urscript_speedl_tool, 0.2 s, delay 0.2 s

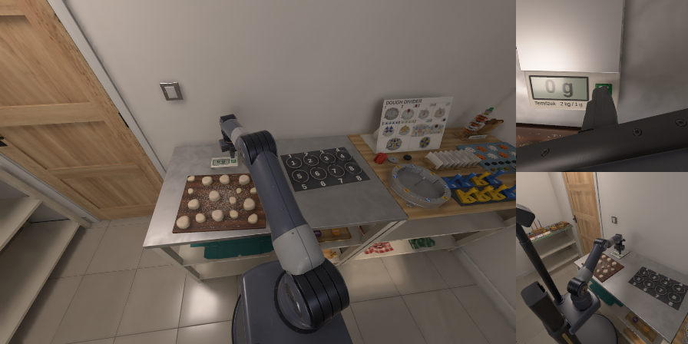R -139 645 698, -5 99 13, 92 -1 39, 0. Base. Head -10 48. Camera 706, 0 74 67, 100 0 0

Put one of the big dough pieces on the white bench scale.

speedl(in_tool([-0.045, -0.037, -0.085, 0.04, 0.15, -0.08]), a=5)
rq_move(162)
set_base([0.000, 0.000, 0.00])
set_head([0.00, 0.00])
